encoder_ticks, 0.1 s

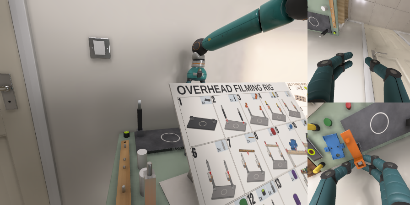R joints 99 107 -96 82 -72 75 138, 418 -610 187, 8 -2 -100, 81 58 5, 12, tips 0 -14 145, 12 17 146, -12 13 146. L joints 149 -11 96 48 103 109 64, 576 -2 532, 38 -18 -91, 42 91 0, 28, tips 0 23 145, 12 -22 147, -12 -22 147. Torso joints 450. Base. Head -46 11. Camera 170 -67 268, 69 -71 -18, -72 -70 0
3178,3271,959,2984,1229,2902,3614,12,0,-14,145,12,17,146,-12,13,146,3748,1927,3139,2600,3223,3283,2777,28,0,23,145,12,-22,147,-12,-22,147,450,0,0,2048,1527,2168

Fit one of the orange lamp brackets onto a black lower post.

3172,3271,956,2989,1230,2893,3616,0,0,-5,141,12,3,141,-12,11,146,3748,1927,3139,2600,3223,3283,2777,28,0,23,145,12,-22,147,-12,-22,147,450,0,0,2048,1528,2169
